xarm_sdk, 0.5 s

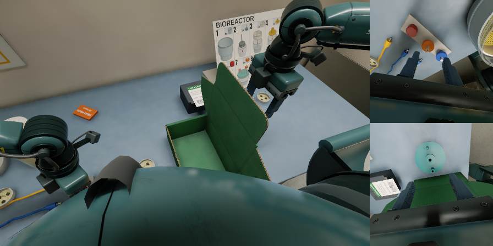R 339 -312 1073, -1 1 -100, -100 -6 1, 72. L 295 203 957, -14 21 -97, -84 -55 0, 50. Base. Head -18 54. Camera 99 -23 1414, 56 -18 -80, -31 -95 0
right.set_servo_cartesian([339.0, -311.6, 1072.6, 179.5, 0.5, -86.8])
right.set_gripper_position(560)
left.set_servo_cartesian([295.2, 203.2, 957.3, 179.7, 14.5, -56.7])
left.set_gripper_position(383)
base.move(0.0, 0.0, 0.0)
head.move(-18.0, 53.6)

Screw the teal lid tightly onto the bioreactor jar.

right.set_servo_cartesian([338.2, -314.0, 951.2, 179.9, 0.3, -86.8])
left.set_servo_cartesian([295.2, 203.3, 957.5, 179.7, 14.5, -56.7])
base.move(-0.2, 0.0, 0.0)
